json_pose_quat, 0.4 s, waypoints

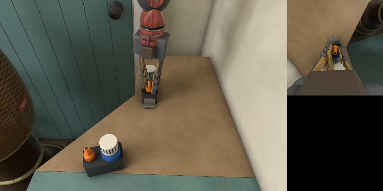R 648 -7 78, -1 0 -100, -93 37 0, 23. Camera 592 -479 498, 5 71 -71, 100 -7 0
{"arm": {"position": [0.648, -0.007, 0.078], "rotation": [0.004, 0.560, -0.828, 0.000], "gripper": 0.023}}

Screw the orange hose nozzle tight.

{"arm": {"position": [0.648, -0.008, 0.078], "rotation": [0.005, 0.561, -0.828, 0.002], "gripper": 0.034}}
